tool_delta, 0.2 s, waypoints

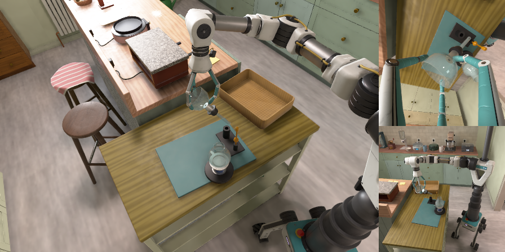R -23 706 680, -7 98 -17, 39 -13 -91, 79, tips 0 -46 198, 33 20 199, -45 27 199. Base. Camera 955, -7 78 62, 100 9 0

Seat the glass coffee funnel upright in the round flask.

R458583440510472475485t500527496i463478487m541475491 B500500500
